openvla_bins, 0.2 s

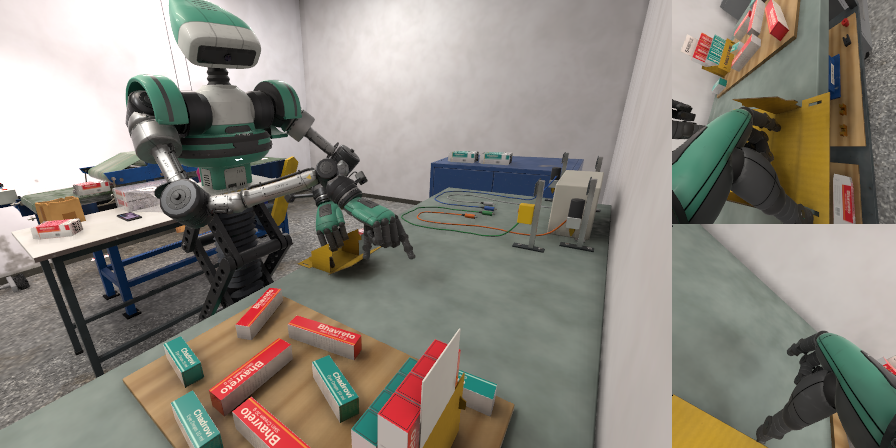R 111 66 711, 20 97 17, 77 -5 -63, 66, tips 15 -7 125, 16 105 124, 6 44 74, -10 40 66, -22 39 60. L -5 81 867, 31 91 28, 9 -32 94, 73, tips 15 14 121, 16 -105 124, 6 -43 74, -10 -40 66, -21 -39 60. Base. Camera 376, -5 -94 -33

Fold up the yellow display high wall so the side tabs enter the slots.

114 112 133 128 128 128 215 128 127 127 128 128 128 128 128 128 128 128 128 128 128 128 128 128 128 128 128 128 154 128 128 128 128 128 128 128 128 128 128 128 128 128 128 128 128 128 128
